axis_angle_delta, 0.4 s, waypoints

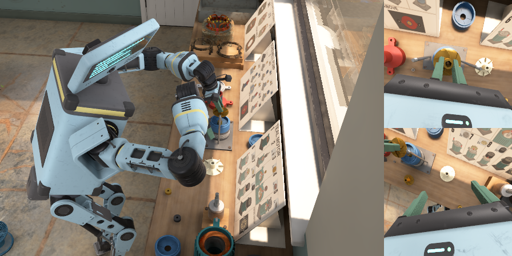R 446 -204 285, 33 5 -94, 12 -99 -1, 107. L 614 -5 174, 33 -20 -92, -52 -85 0, 20. Base. Camera -12 -1265 1360, 26 68 -68, 93 -36 0

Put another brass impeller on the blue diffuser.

right position: 0.0 0.0 0.0
left position: 0.0 0.1 -4.2; rotation: 0.82 -0.18 0.54 0.1; gripper: 0.0
base: 0.0 0.0 0.0
